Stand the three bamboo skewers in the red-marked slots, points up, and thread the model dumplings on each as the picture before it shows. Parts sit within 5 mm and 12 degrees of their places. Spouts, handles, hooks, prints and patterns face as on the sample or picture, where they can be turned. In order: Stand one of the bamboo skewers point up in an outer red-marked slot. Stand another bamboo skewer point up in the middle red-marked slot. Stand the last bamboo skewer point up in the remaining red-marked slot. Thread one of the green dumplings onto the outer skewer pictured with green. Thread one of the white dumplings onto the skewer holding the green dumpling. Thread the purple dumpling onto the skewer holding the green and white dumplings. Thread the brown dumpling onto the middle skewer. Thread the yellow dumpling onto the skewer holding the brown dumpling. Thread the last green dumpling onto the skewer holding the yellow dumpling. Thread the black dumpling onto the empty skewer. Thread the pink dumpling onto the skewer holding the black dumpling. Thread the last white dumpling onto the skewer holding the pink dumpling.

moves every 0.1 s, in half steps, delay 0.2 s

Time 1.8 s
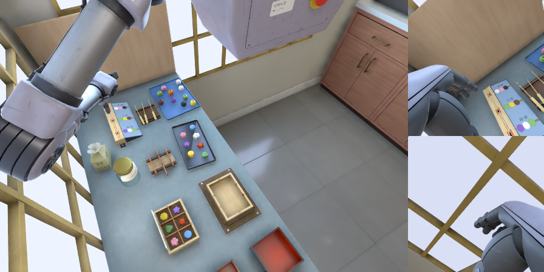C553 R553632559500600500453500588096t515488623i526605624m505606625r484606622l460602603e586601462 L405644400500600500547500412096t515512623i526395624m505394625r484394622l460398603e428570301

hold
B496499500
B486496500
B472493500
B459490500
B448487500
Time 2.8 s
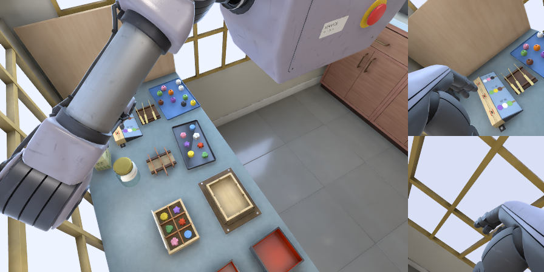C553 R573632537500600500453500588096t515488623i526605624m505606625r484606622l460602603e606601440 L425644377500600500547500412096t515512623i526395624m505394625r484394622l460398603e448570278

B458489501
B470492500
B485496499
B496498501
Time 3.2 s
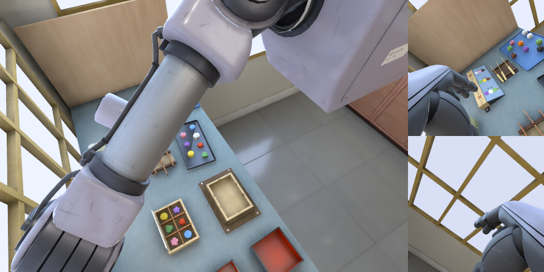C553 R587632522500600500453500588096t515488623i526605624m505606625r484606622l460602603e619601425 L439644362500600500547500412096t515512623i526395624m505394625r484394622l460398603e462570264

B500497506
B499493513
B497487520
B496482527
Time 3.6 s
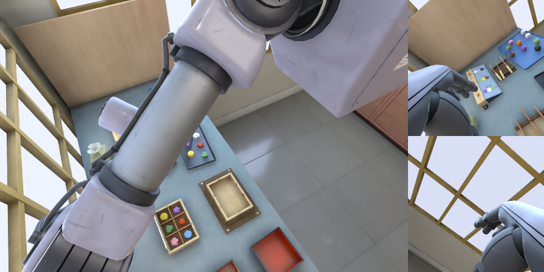C553 R585632522500600500451500587096t515488623i526605624m505606625r484606622l460602603e620601426 L440644360500600500549500413096t515512623i526395624m505394625r484394622l460398603e465570262

B495478534
B494475540
B493471546
B493467551
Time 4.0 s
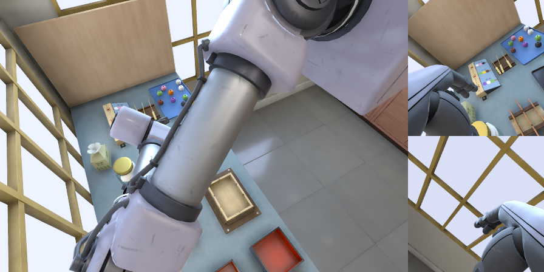C553 R576632526500600500443500582096t515488623i526605624m505606625r484606622l460602603e620601434 L448644350500600500557500418096t515512623i526395624m505394625r484394622l460398603e482570255

B492464556
B492460562
B492457567
B491454572
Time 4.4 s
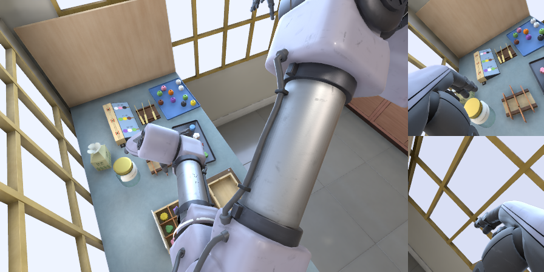C553 R560632531500600500430500571096t515488623i526605624m505606625r484606622l460602603e619601447 L463644336500600500570500428096t515512623i526395624m505394625r484394622l460398603e512570248

B491452575
B491451576
B491449579
B491447582
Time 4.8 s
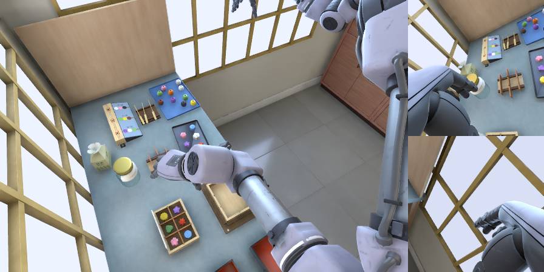C553 R538632532500600500416500554096t515488623i526605624m505606625r484606622l460602603e613601464 L486644321500600500584500446096t515512623i526395624m505394625r484394622l460398603e554570246

B490446583
B490445586
B490445586
B491445586
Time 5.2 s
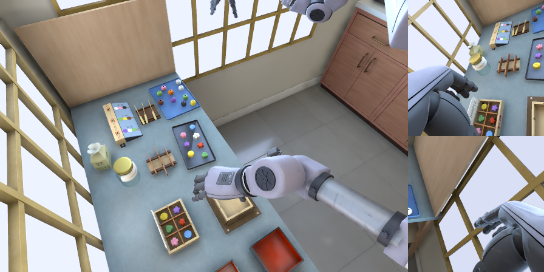C553 R513632529500600500405500531096t515488623i526605624m505606625r484606622l460602603e603601481 L516644311500600500595500468096t515512623i526395624m505394625r484394622l460398603e600570255

B491447583
B491447583
B490447582
B490449579
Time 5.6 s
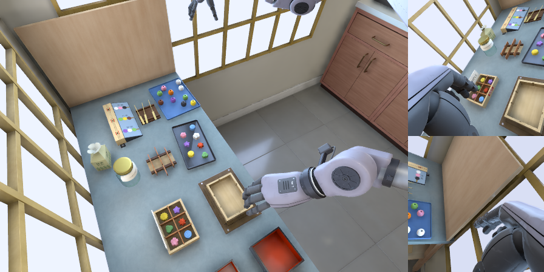C553 R489632518500600500400500506096t515488623i526605624m505606625r484606622l460602603e589601495 L547644308500600500600500493096t515512623i526395624m505394625r484394622l460398603e643570276

B491452575
B492454572
B492458566
B492459564
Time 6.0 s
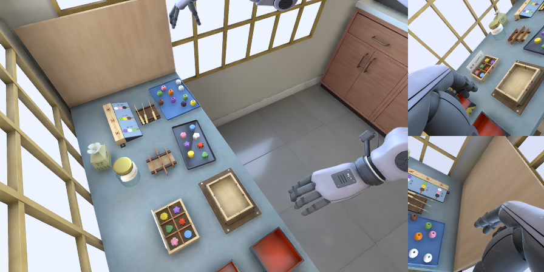C553 R471632504500600500401500484096t515488623i526605624m505606625r484606622l460602603e573601504 L575644313500600500599500516096t515512623i526395624m505394625r484394622l460398603e676570303

B492462559
B493466553
B494469548
B494474541
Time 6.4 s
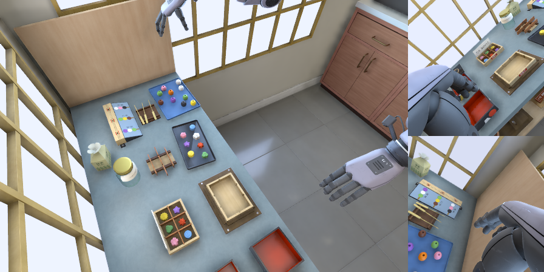C553 R459632490500600500406500466096t515488623i526605624m505606625r484606622l460602603e560601509 L596644321500600500594500534096t515512623i526395624m505394625r484394622l460398603e697570329

B495478536
B496482530
B497486522
B497490515
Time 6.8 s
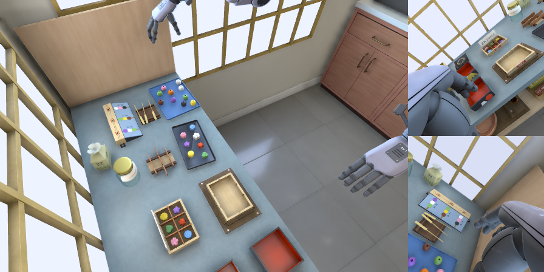C553 R453632481500600500410500456096t515488623i526605624m505606625r484606622l460602603e551601510 L608644327500600500590500544096t515512623i526395624m505394625r484394622l460398603e707570347

B498494509
hold
hold
hold
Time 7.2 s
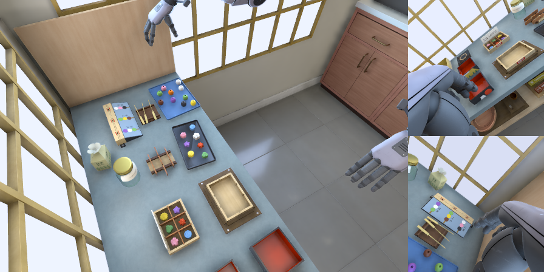C553 R452632478500600500412500453096t515488623i526605624m505606625r484606622l460602603e549601511 L611644330500600500588500547096t515512623i526395624m505394625r484394622l460398603e710570353

hold
hold
R516500497
R538500491
R565502484
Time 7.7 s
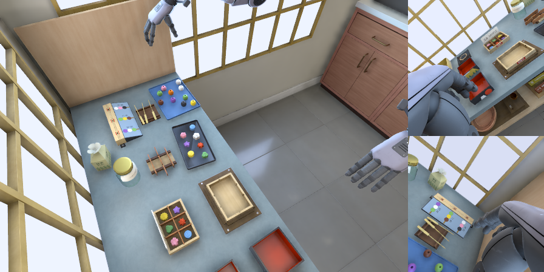C553 R452632478500600500412500453096t515488623i526605624m505606625r484606622l460602603e550602511 L611644330500600500588500547096t515512623i526395624m505394625r484394622l460398603e710570352

R585500479
R603500474
R615502470
R617502470
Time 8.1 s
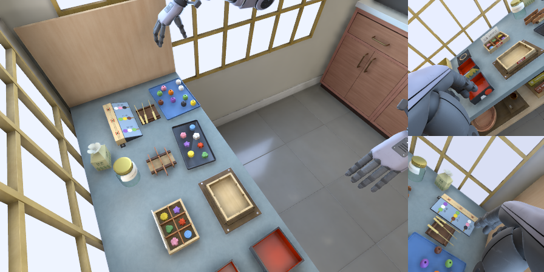C553 R467632475499600500412500453096t515488623i526605624m505606625r484606622l460602603e563609514 L611644330500600500588500547096t515512623i526395624m505394625r484394622l460398603e710570352

R615500472
R605500474
R593502477
R569502482
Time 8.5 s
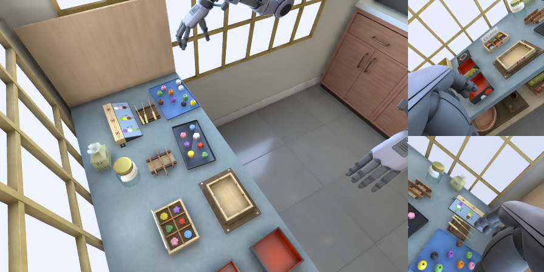C553 R492632469499600500412499453096t515488623i526605624m505606625r484606622l460602603e585615509 L611644330500600500588500547096t515512623i526395624m505394625r484394622l460398603e710570352

R544500490
R520498495
hold
hold
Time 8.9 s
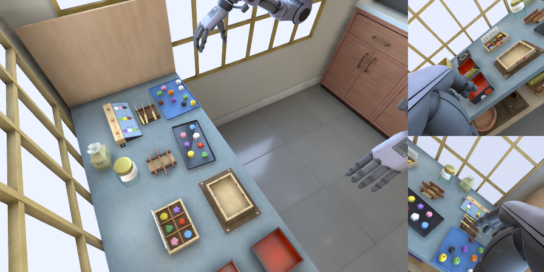C553 R505632466499600500412500453096t515488623i526605624m505606625r484606622l460602603e596617502 L611644330500600500588500547096t515512623i526395624m505394625r484394622l460398603e710570352

hold
B503499500
B511497500
R498500498 B523494500
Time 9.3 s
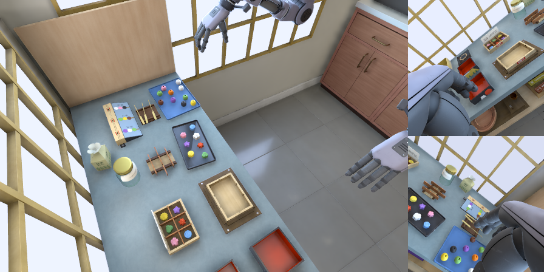C553 R505632466500600500412500453096t515488623i526605624m505606625r484606622l460602603e595617502 L611644330500600500588500547096t515512623i526395624m505394625r484394622l460398603e709570352

B536490500
B546486500
B554484500
B558483500
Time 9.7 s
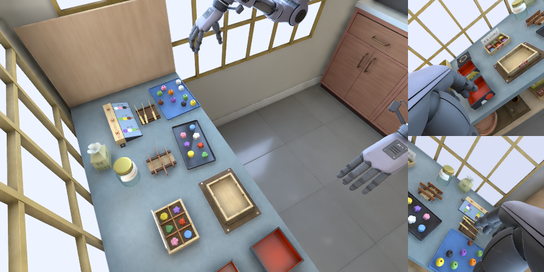C553 R494632463500600500412500453096t515488623i526605624m505606625r484606622l460602603e581617499 L600644327500600500588500547096t515512623i526395624m505394625r484394622l460398603e695570349

B561483500
B561483500
B559483500
B553484500
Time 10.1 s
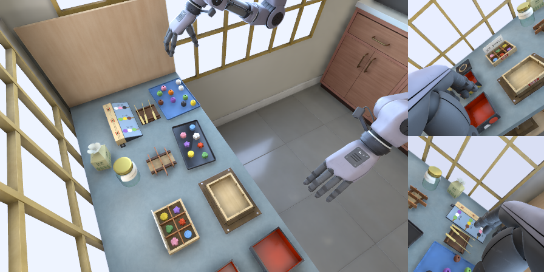C553 R468632458500600500412500453096t515488623i526605624m505606625r484606622l460602603e555617493 L573644322500600500588500547096t515512623i526395624m505394625r484394622l460398603e669570344

B545487500
B535490500
B524493500
B511497500
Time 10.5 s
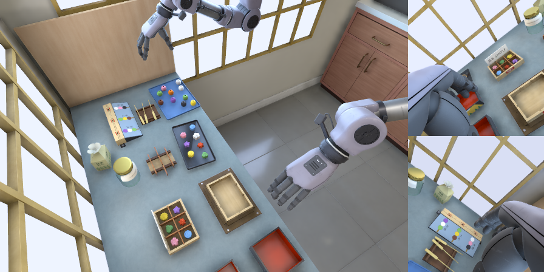C553 R445632453500600500412500453096t515488623i526605624m505606625r484606622l460602603e534617489 L551644317500600500588500547096t515512623i526395624m505394625r484394622l460398603e648570339

hold
hold
hold
hold
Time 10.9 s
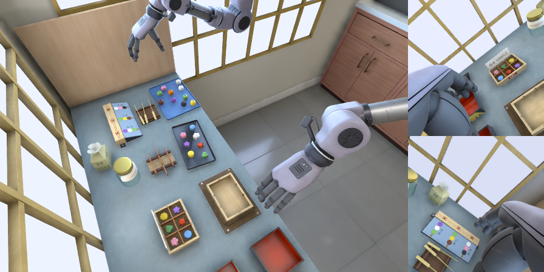C553 R441632452500600500412500453096t515488623i526605624m505606625r484606622l460602603e531617488 L547644316500600500588500547096t515512623i526395624m505394625r484394622l460398603e645570339

hold
hold
R500504500 L500504500e500504500
R500514500e500514500 L500514500e500514500
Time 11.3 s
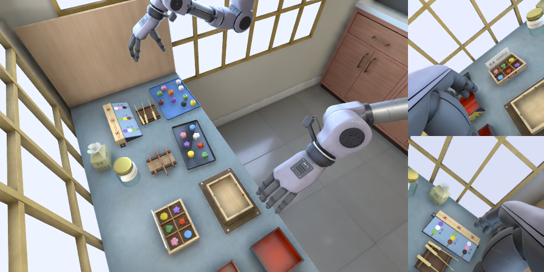C553 R441632452500600500412500453096t515488623i526605624m505606625r484606622l460602603e531617488 L547644316500600500588500547096t515512623i526395624m505394625r484394622l460398603e645570339

R500526500e500526500 L500526500e500526500
R500538500e500536500 L500538500e500540504
R500548500e502542502 L500548500e499558514
R500554500e504542502 L500554502e499568522
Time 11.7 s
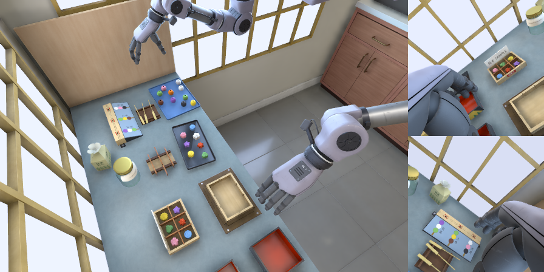C553 R441638452500600500412500453096t515488623i526605624m505606625r484606622l460602603e531622488 L547649316500600500588500547096t515512623i526395624m505394625r484394622l460398603e645576339

R500546500e502542500 L498548502e500556512
R500540500e500542500 L498540500e500540498
R500540500e498542500 L500538498e500536494
R500542500e500542500 L500542500e500540498
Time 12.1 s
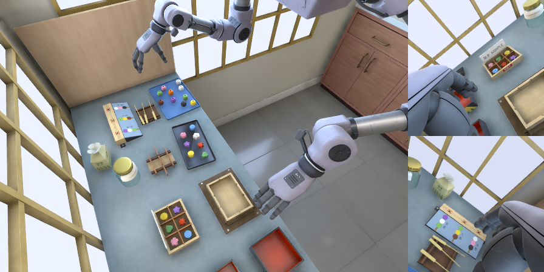C553 R441648452500600500412500453096t515488623i526605624m505606625r484606622l460602603e532631488 L546660316500600500588500547096t515512623i526395624m505394625r484394622l460398603e645588342

R500540500e500542500 L500542500e500542500
R500542500e500542500 L500542500e500542500
R500540500e500540500 L500540500e500540498
R500542500e500542500 L500542500e500544502
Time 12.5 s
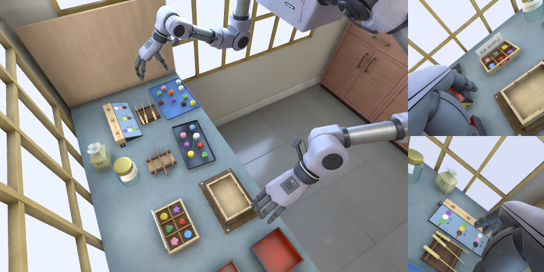C553 R441657452500600500412500453096t515488623i526605624m505606625r484606622l460602603e532640488 L547669316500600500588500547096t515512623i526395624m505394625r484394622l460398603e645597342

R500540500e498542500 L500540500e500540498
R500540500e500542500 L500542500e500542500
R500540500e500542500 L500540500e500540498
R500540500e498542500 L500540500e500536494
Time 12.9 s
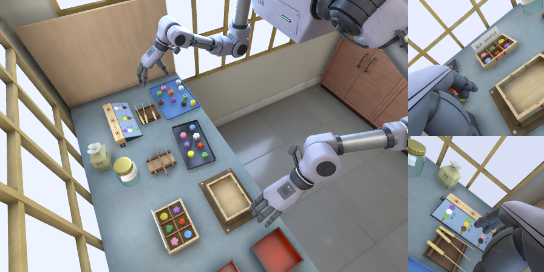C553 R441666452500600500412500453096t515488623i526605624m505606625r484606622l460602603e532649488 L547678316500600500588500547096t515512623i526395624m505394625r484394622l460398603e645606342

R500534500e496542498 L500532500e501524482
R500520500e494534498 L500520500e499510478
R500510500e496518500 L500510500e498504488
hold
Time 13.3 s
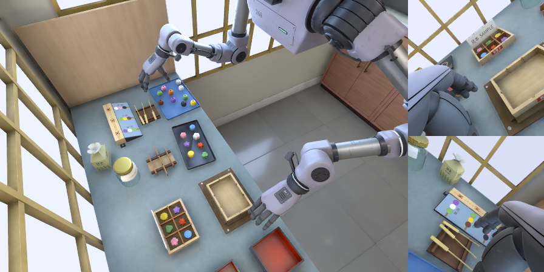C553 R441673452500600500412500453096t515488623i526605624m505606625r484606622l460602603e531658488 L547685316500600500588500547096t515512623i526395624m505394625r484394622l460398603e645611339

hold
R500502500
hold
hold
Rm500495500r500499500
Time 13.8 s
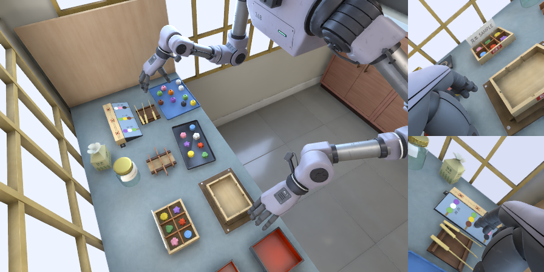C553 R441673452500600500412500453096t515488623i526605624m505606625r484606622l460602603e531658488 L547685316500600500588500547096t515512623i526395624m505394625r484394622l460398603e645611339

Rm500471496r502482501l501495503
Rm500446477r504452490l507468506
Ri500499500m500447460r505438461l512441488
Rm500468455r503456449l511444462
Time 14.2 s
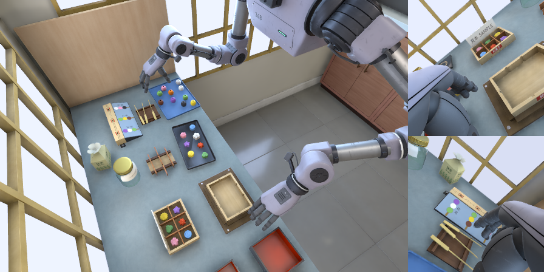C553 R441673452500600500412500453087t515488623i526605624m505575620r486584622l462592608e531658488 L547685316500600500588500547096t515512623i526395624m505394625r484394622l460398603e645611339

Rr501482461l505470452
Rr500498480l501494468
Rr500500492l500500490
R500502500t500501500i499495501m500500499r500500495l500500497
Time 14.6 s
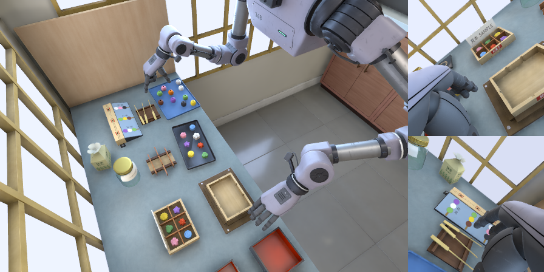C553 R441673452500600500412500453071t515488623i526604624m505544575r489540571l473537563e531658488 L547685316500600500588500547096t515512623i526395624m505394625r484394622l460398603e645611339

R500510496494502502500t500504501i499491501l500500498
R500520492488504506500t500508501i499489501
R500530492480506511500t500510501i500494500
R500538490471510517500t500511500i500495500
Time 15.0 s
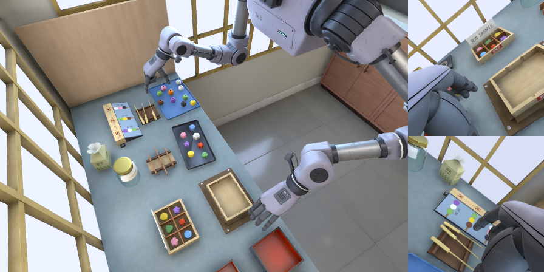C553 R441676451498600496411496454063t515492624i525595626m505544575r489540566l473537560e533658490 L547685316500600500588500547096t515512623i526395624m505394625r484394622l460398603e645611339

R498544490465512521500t500505500i500496500
R498546492459514523500t500505500
R498544494461512521500t500506500i500494500m500500499
R498544496465510519500t500502500i500499500
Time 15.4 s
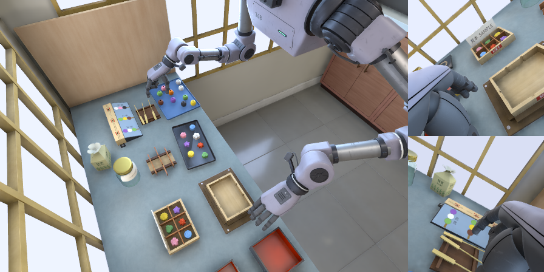C553 R440684448484595472410475465050t515502624i524590626m505544575r489540566l473537559e544656498 L547685316500600500588500547096t515512623i526395624m505394625r484394622l460398603e645611339

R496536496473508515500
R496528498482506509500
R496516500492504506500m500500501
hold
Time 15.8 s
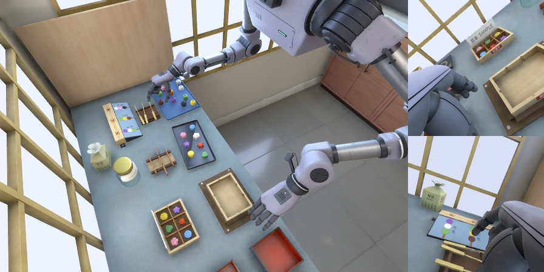C553 R439691446472585456411460477047t515504624i524589626m505544574r489540566l473537559e549655501 L547685316500600500588500547096t515512623i526395624m505394625r484394622l460398603e645611339

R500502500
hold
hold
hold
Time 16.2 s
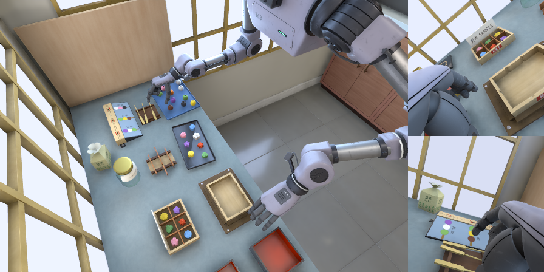C553 R439692446471584455412458479048t515504624i524589626m505544575r489540566l473537559e550655501 L547685316500600500588500547096t515512623i526395624m505394625r484394622l460398603e645611339

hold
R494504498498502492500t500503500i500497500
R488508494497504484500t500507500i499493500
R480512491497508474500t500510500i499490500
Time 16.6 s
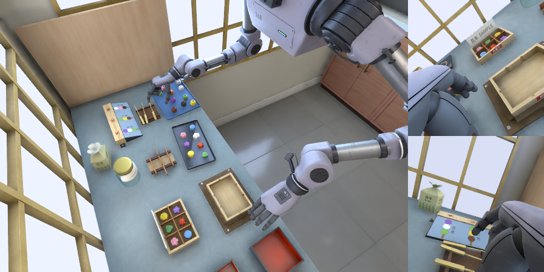C553 R438693446473585455411460479047t515504624i524588626m505544575r489540566l473537559e549655501 L547685316500600500588500547096t515512623i526395624m505394625r484394622l460398603e645611339

R478514491495510466500t500511500i499489500
R476516491496512458500t500510500i499489500
R476520493496514454500t500508500i499489500
R478520493496512456500t500507500i499489500
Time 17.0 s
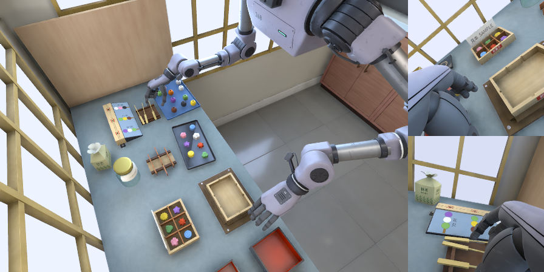C553 R435696444491588453402483487028t515516624i523575626m505544575r489540566l473537559e539657498 L547685316500600500588500547096t515512623i526395624m505394625r484394622l460398603e645611339

R480520493495510462500t500508500i500495500
R486522493497508474500t500509500i500495500
R490522496500504488500t500502500i500495499m500500499
R496516498t501510497i499485496m500500497r500501498l500500498
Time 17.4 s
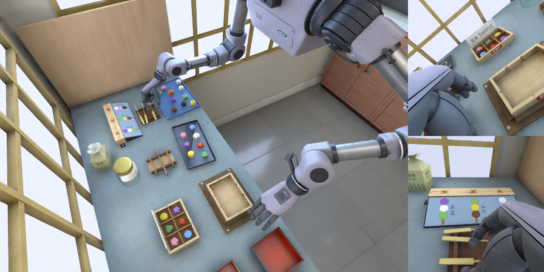C553 R431701443511586450401510495014t515525624i522566626m505544575r489540566l473537559e528657496 L546685316500600500588500547096t515512623i526395624m505394625r484394622l460398603e645611339

Rt500501500i500499500m500500499r500501500l500501500
R500500500500500500500i500502501m500500501r500500501l500500501
Rt500508498i499495498m500500499r500500499l500500499
Rt499499501i500502501m500500501r500499500l500500501
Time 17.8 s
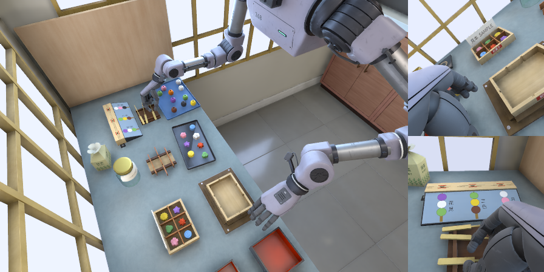C553 R431703442512586451401511495008t515529624i522560625m505543573r489541566l473538559e527657495 L547685316500600500588500547096t515512623i526395624m505394625r484394622l460398603e645611339

R500504500t499500501
R500508500t500496501r500500501l500500501
R502512500
R500512500i500501500
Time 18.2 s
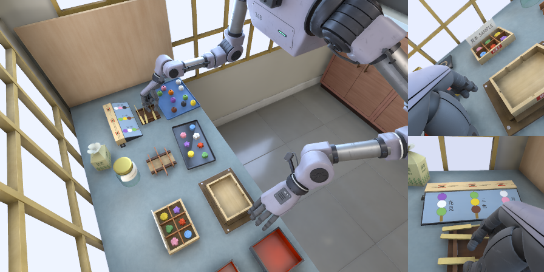C553 R431703442512586451401511495007t515530624i522562626m505543574r489540566l473538560e527657495 L547685316500600500588500547096t515512623i526395624m505394625r484394622l460398603e645611339

R500510500
R500510500
R500510500
R500510500
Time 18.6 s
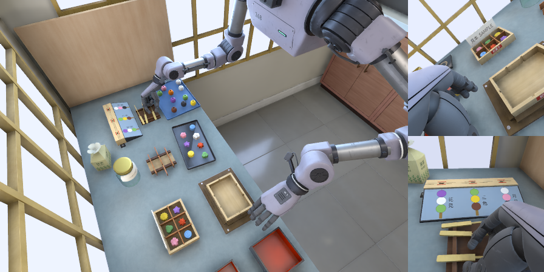C553 R431706442512586451401511495008t515530624i522563626m505543574r489540566l473538560e527657494 L547685316500600500588500547096t515512623i526395624m505394625r484394622l460398603e645611339

hold
hold
hold
Rt500502501i500496500
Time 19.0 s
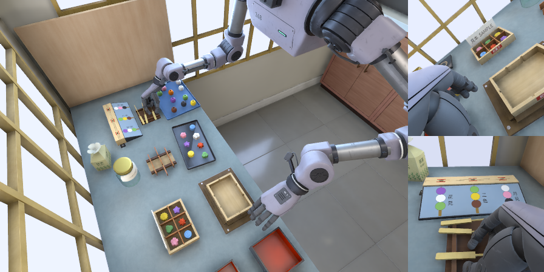C553 R431707442512586451401511495008t515530624i522563626m505543574r489540566l473538560e527657494 L547685316500600500588500547096t515512623i526395624m505394625r484394622l460398603e645611339

Rt500504501i500494500
Rt500504500
Rt500506500i500494500
Rt500506500i500494500
Ri500494500
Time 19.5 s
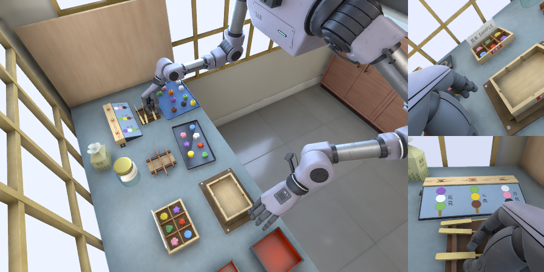C553 R431707442512586451401511495001t515534625i521557626m505543574r489540566l473538560e527657494 L547685316500600500588500547096t515512623i526395624m505394625r484394622l460398603e645611339

Rt500503499i499495498
Rt501507497i499491496m500500498r500500498l500500498
Rt502512495i499488494m500500497r500500497
Ri499489495m500500497l500500497
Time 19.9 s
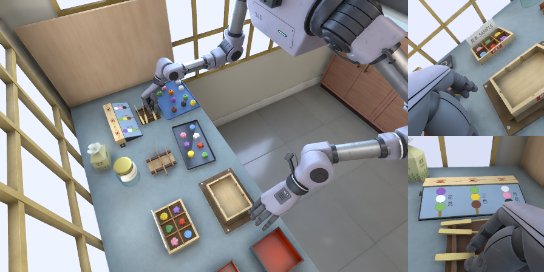C553 R431707442512586451401511495000t515535625i521554626m505544574r489540566l473538559e527657494 L547685316500600500588500547096t515512623i526395624m505394625r484394622l460398603e645611339

R500494500t502514496i499488496m500500497r500500497
R500486500t503513496m500500497r500500497l500500498
R500472500502496504500i499487495m500500497l500500498
R500458498506490512500m500500497r500500497l500500498
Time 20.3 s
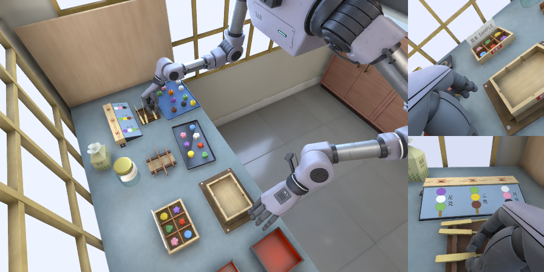C553 R431706442512586451401511495000t514537624i521554626m505544570r489540562l473538556e527657494 L547685316500600500588500547096t515512623i526395624m505394625r484394622l460398603e645611339

R496450492509482524500
R491452480513472536500m500500497r500501497l500501498
R483458471514466543500
R477466465516464545500m500500497r500501498l500501498
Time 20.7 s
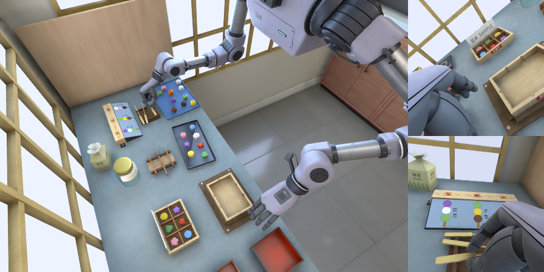C553 R430696441503590457402495482000t514537624i521554626m505544567r488541558l473538554e529658493 L547685316500600500588500547096t515512623i526395624m505394625r484394622l460398603e645611339

R475476465516464547500
R477486463516464547500
R477490465516466545500t504512496m500501499r500501499l500501499
R477492467516466545500
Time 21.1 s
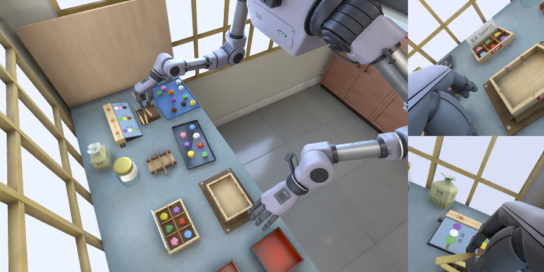C553 R424691433481592467417467455000t514537624i521554626m505544564r488542556l473539552e528658488 L547685316500600500588500547096t515512623i526395624m505394625r484394622l460398603e645611339

R477494467516464547500
R477494469518464547500
R477494469518464547500
R477494469516464547500
